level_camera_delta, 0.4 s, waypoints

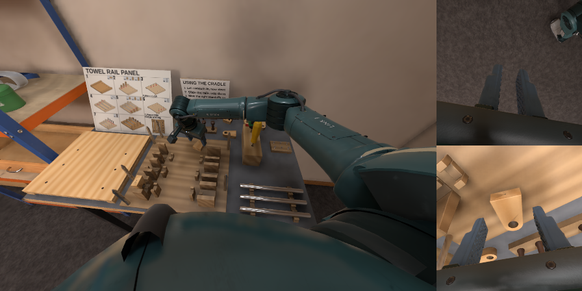R -92 467 451, 12 96 25, -90 0 44, 60. L -481 362 21, 0 100 -1, 90 0 -43, 20. Base. Head -20 48. Camera 528, 0 74 67, 100 0 0

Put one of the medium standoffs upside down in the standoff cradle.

R494500489534500484500 B500500500
